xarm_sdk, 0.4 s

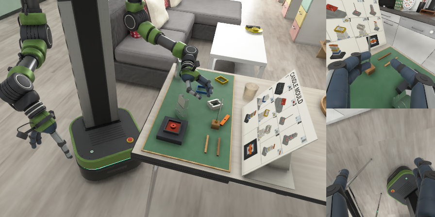R 599 -289 860, 13 -1 -99, -75 -66 -9, 126, tips 0 -75 146, 12 74 147, -12 74 147. L 587 340 915, 95 10 -31, 12 -99 3, 38, tips 0 28 145, 12 -27 147, -12 -26 147. Base. Camera 1228 -200 1518, -67 36 -65, 43 90 6
right.set_servo_cartesian([599.4, -288.6, 860.2, -174.8, -5.3, -49.0])
right.set_gripper_position(850)
right.move_thumb(0.0, -74.9, 145.6)
right.move_index(11.5, 73.6, 146.7)
right.move_middle(-11.5, 73.6, 146.7)
left.set_servo_cartesian([587.4, 340.1, 915.3, 175.0, -71.8, 11.4])
left.set_gripper_position(253)
left.move_thumb(0.0, 28.0, 145.4)
left.move_index(11.5, -26.9, 146.6)
left.move_middle(-11.5, -26.5, 146.6)
base.move(0.0, 0.0, 0.0)

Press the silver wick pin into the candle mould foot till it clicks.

right.set_servo_cartesian([599.5, -288.7, 860.1, -174.8, -5.4, -49.0])
left.set_servo_cartesian([600.4, 378.3, 888.9, 184.0, -87.8, 0.4])
left.set_gripper_position(254)
left.move_thumb(0.0, 27.4, 145.3)
left.move_index(11.5, -26.5, 146.5)
left.move_middle(-11.5, -26.9, 146.5)
